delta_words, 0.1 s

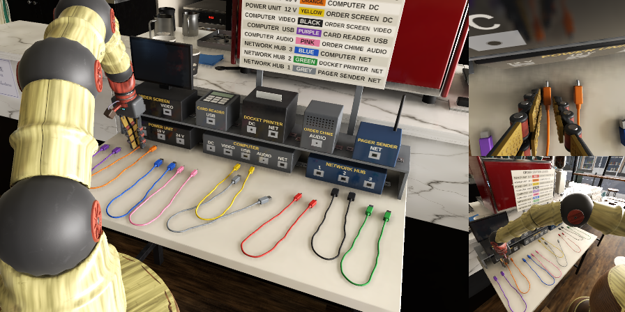R -305 657 1196, 9 98 16, 89 -1 -46, 18. Base. Camera 682, 2 51 86, 100 -3 0

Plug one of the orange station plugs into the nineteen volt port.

R down 2 near 1 tipaway 0
